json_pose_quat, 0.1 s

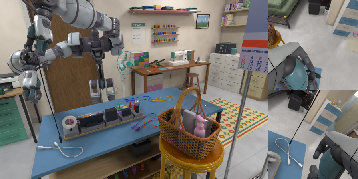R 781 -316 249, -1 0 -100, 100 1 -1, 9, tips 24 37 133, 26 79 135, 9 55 93. L 908 -230 509, 2 -60 -80, -66 -61 44, 0, tips 24 -47 133, 28 -68 136, 9 -55 81. Base. Camera 1617 83 576, -92 16 -35, 19 98 -4
{"right": {"position": [0.781, -0.316, 0.249], "rotation": [0.002, -0.703, -0.711, 0.002], "gripper": 0.009, "thumb": [0.024, 0.037, 0.133], "index": [0.026, 0.079, 0.135], "middle": [0.009, 0.055, 0.093]}, "left": {"position": [0.908, -0.230, 0.509], "rotation": [0.294, 0.889, -0.329, 0.123], "gripper": 0.000, "thumb": [0.024, -0.047, 0.133], "index": [0.028, -0.068, 0.136], "middle": [0.009, -0.055, 0.081]}, "base": [0.000, 0.000, 0.000]}

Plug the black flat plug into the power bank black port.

{"right": {"index": [0.026, 0.078, 0.135], "middle": [0.009, 0.054, 0.092]}, "left": {"thumb": [0.024, -0.051, 0.131], "index": [0.028, -0.064, 0.134], "middle": [0.009, -0.055, 0.082]}}
